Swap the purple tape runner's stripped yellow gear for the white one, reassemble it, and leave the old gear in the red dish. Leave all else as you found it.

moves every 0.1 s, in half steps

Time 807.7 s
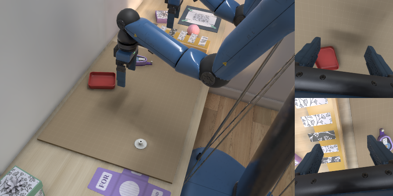C544 R539660541500600500467500406094e602625497 L491671453500600500467500406094e554621405

hold
L502500498500492500500
L505500493500480500500
L508500489500464500500
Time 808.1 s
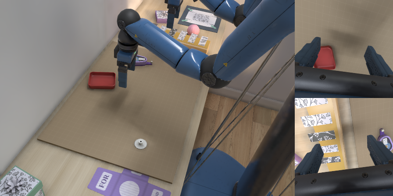C544 R539661541500600500467500406094e602625497 L491671452500600500477500403094e555621404

L512498486500450500500
L514498484500442500500
L514500484500440500500
L514500484500440500500
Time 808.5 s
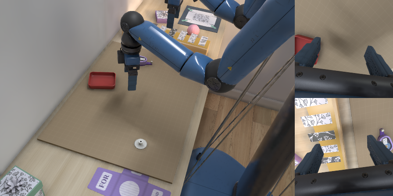C544 R539660541500600500467500406094e602625497 L494671449500600500516500401094e558622402

L514500484500440500500
L515500481500440500500
L513498482500442500500
L513500482500442500500
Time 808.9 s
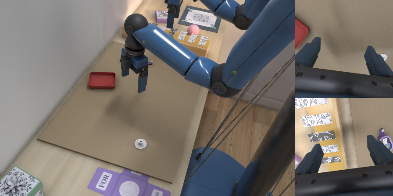C544 R539661541500600500467500406094e602625497 L497671445500600500563500422094e561624399

L513500482500440500500
L514500484500440500500
L512500486500440500500
L510500488500448500500
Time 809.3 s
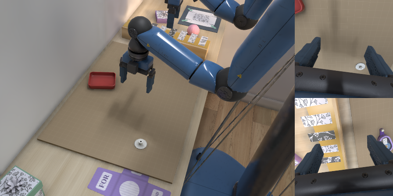C544 R539660541500600500467500406094e602625497 L500671441500600500591501458094e565625396

L509500491500462498500
L505500493500478498500
L502498498500490500500
hold
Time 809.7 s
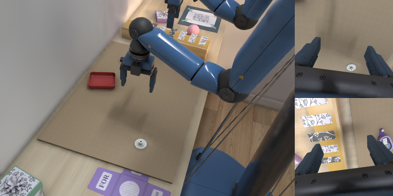C544 R539660541500600500467500406094e602625497 L501671440500600500596500473094e566625395

hold
hold
B498503505
B493511517
L500500498 B487521533
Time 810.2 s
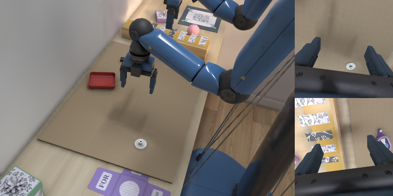C544 R537661538500600499469499405094e601625494 L501671436500600500597500475094e567625392

B481530546
B478534552
B477535554
B479531549
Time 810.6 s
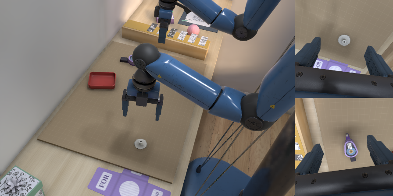C544 R526660506500600500484500401094e595625474 L506671400500600500599500490094e578625368

B484524538
B491514523
hold
hold
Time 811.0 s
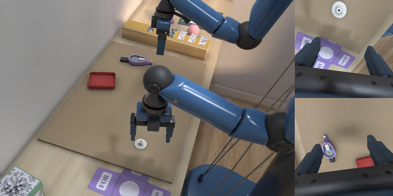C544 R523660489500600501492501400094e594625464 L511671382500600501600500498094e585625356

hold
hold
hold
hold
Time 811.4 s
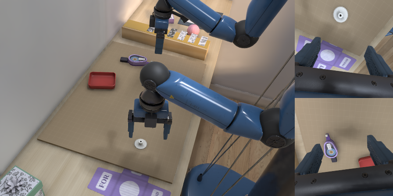C544 R522661492500600500492500400094e593625464 L510671385500600500600500497094e584625357

hold
hold
R499502504
hold
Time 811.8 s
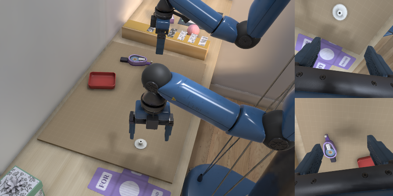C544 R522660491500600500492500400094e594625464 L511671384500600500600500497094e584625356

R495500505500500500482 L497498505502500500460
R480496517 L486494516512502498460
R465494534500502500500 L473490533522502499460
R449492550 L461484551534502497460
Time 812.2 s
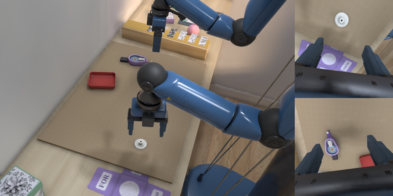C544 R518660495500600500491500400089e589624467 L507670388501600509600499496076e581625357

R439492564500502500500 L453476564542504496472
R439490566500502500500 L450470570544506495500
R449488563500504500500 L451464572546504495500
R463488548 L455458572546504497500
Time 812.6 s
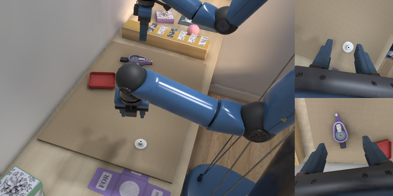C544 R505658509501600499489499401076e575618475 L496664403506591541600497492048e570621359

R477490532 L460454569544504499500
R490492516 L465454562546502499500
L472458555544502497500
L478466544534502499500
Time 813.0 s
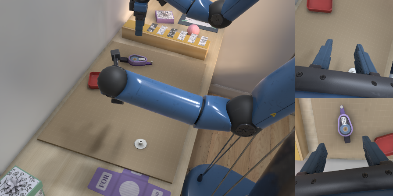C544 R502657514500600500489500401076e571615478 L488654417508572569599499489048e561617359

L484476529522502501500
L494488513510500500500
L501496504504500499500
hold
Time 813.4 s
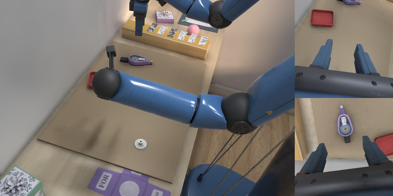C544 R502657514500600500489500401076e571615478 L486651421509564576599500488048e559616359

hold
hold
hold
R500500498
hold
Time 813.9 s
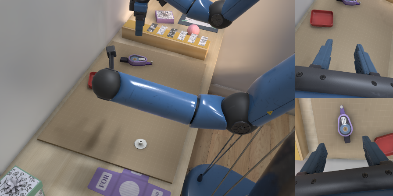C544 R502657514500600500489500401076e571615478 L486651421509564576599500488048e559616359

L502500498
hold
hold
hold
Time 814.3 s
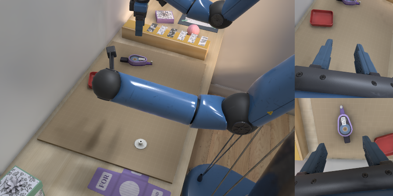C544 R502657513500600500489500401076e571615478 L486651421509564576599500488048e559616359

R500504500 L500504500
R500516500e500518500 L500516500e500518500
R500532500e500536500 L500532500e500536500
R500544500e500544500 L500544500e500544500
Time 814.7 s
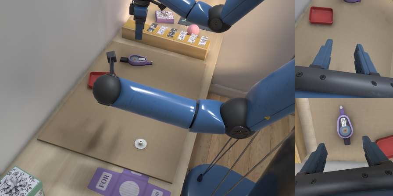C544 R502662513500600500489500401076e571619478 L487656421509564576599500488048e559620359

R500552500e502544500 L500552500e500542500
R500550500e502542500 L500550500e500540500
R500540500e500540500 L500540500e500540500
R500538500e500540500 L500538500e500540500
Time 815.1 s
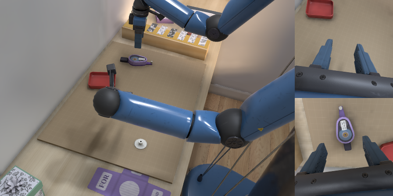C544 R502673513500600500489500401076e571629478 L486667421509564576599500488048e559629359

R500538500e500540500 L502538500e500540500
R500538500e500540500 L502538500e500540500
R500538500e500540500 L500538500e500540500
R502534500e500540500 L500534500e500540500
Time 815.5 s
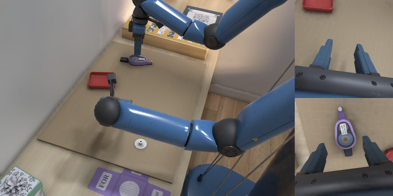C544 R502681514500600500489500401076e571638478 L486675421509564576599500488048e559638359

R502524500e498536500 L500524500e500538500
hold
hold
R500498500
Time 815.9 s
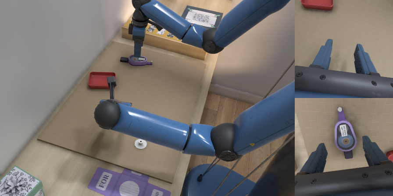C544 R502683514500600500489500401076e571642478 L486678421509564576599500488048e559643359

hold
hold
R490518498
R479536497
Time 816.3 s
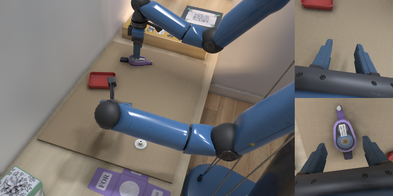C544 R500686513500600500489500401076e571642478 L486678421509564576599500488048e559643359

R482540499
R490536500502502502500
R496532499
R500528498500500500500
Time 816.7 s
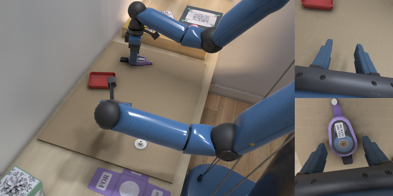C544 R498694513500600500488500401076e570641478 L486678421509564576599500488048e559643359

R502522500
R500514500
hold
R500502500
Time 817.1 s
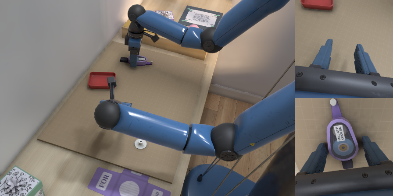C544 R498697513500600500488500401076e570641478 L486678421509564576599500488048e559643359

R502500500500500500470
hold
hold
hold
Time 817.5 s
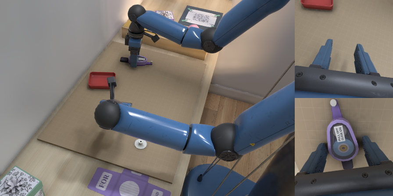C544 R498697513500600500488500401069e570642478 L486678421509564576599500488048e559643359

hold
hold
hold
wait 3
R500488500
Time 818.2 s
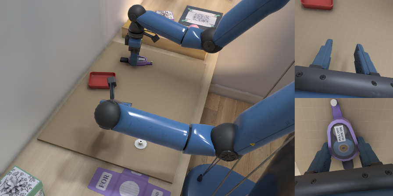C544 R498697513500600500488500401056e570642478 L486678421509564576599500488048e559643359

R500474500
R500466500
R500462498500498500500
R497470482500488500500
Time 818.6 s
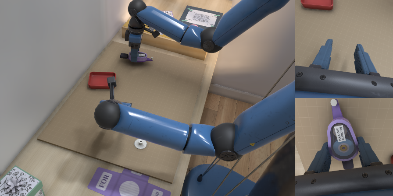C544 R498690513500600500489500401056e569641478 L486678421509564576599500488048e559643359

R496484462500478500500
R493492442500466500500
R491494427500454500500
R489494419500450500500
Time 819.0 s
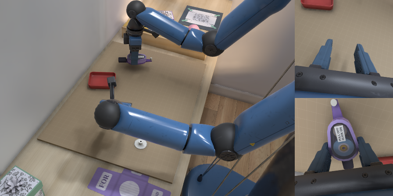C544 R497688501500600501515501401056e570643473 L486678421509564576599500488048e559643359

R488496413500450500500
R488498411500450500500
R488498413500450500500
R490498412498452500500
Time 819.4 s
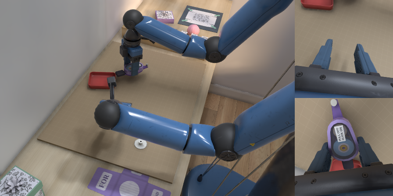C544 R494687484500600501547501412056e571644465 L486678421509564576599500488048e559643359

R490498412498452500500
R488500413500450500500
R488502413500450500500
R488502411500450500500
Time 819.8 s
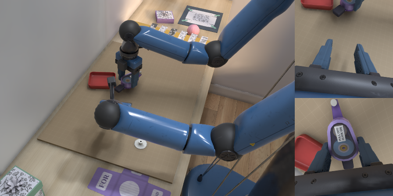C544 R492688462500600501580501440056e570644459 L486678421509564576599500488048e559643359

R488502413500450500500
R490502421500450498500
R491504431498452500500
R494506446498462500500
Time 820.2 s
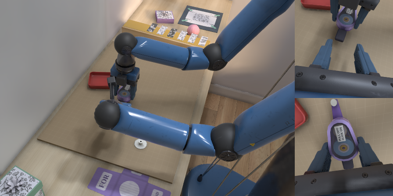C544 R489688444500600501597500475056e568643452 L486678421509564576599500488048e559643359

R496510462500474500500
R497520480500486500500
R499528494 L500502502
R500528500 L501516508
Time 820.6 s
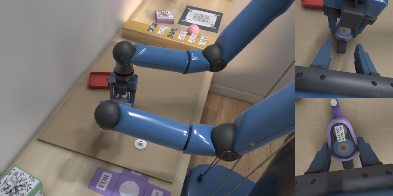C544 R489693438500600501599500487056e567642450 L486678421509564576599500488048e559643359

R500522502 L504530514
R500514502 L505542517
R500510500 L503548518
L502540512
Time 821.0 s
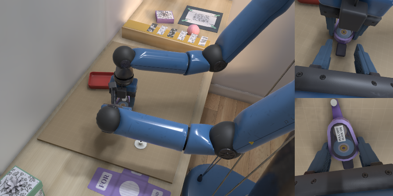C544 R488697438500600501599500487056e567643450 L487687425509564576599500488048e559642361

R502500500 L501530508
L501528508
L501526508
L501520506
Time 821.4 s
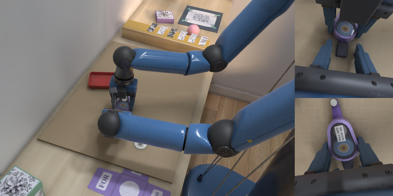C544 R489697438500600500599500487056e568643450 L487694427509564576599500488048e558642362

L501514504498500500467
hold
hold
hold
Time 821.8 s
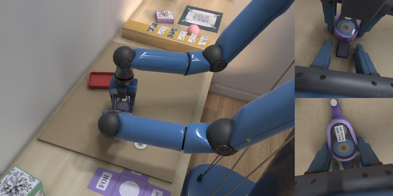C544 R489697438500600500599500487056e568643450 L487696427509565576599500488048e557641362

L502500500
hold
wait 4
R500498500
R500496500
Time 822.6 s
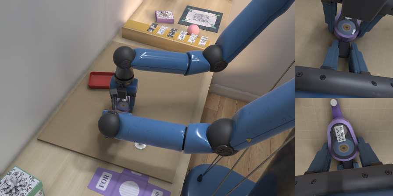C544 R489697438500600500599500487056e568643450 L487696427509565576599500488025e558641362

R500492500
R498486500
R498484500
R500486500
